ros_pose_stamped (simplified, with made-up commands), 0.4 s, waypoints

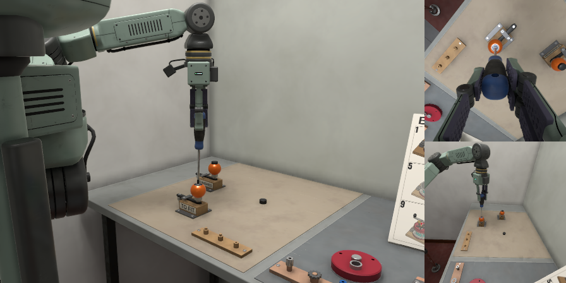R 675 21 248, 0 0 -100, 83 56 0, 29. Camera -93 -492 409, 83 51 -22, 52 -85 0
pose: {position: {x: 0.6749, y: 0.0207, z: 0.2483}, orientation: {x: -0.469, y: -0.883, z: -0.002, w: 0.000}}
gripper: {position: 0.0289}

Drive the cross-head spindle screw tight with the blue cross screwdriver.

pose: {position: {x: 0.6725, y: 0.0198, z: 0.2442}, orientation: {x: -0.716, y: -0.698, z: 0.000, w: 0.002}}
gripper: {position: 0.0201}
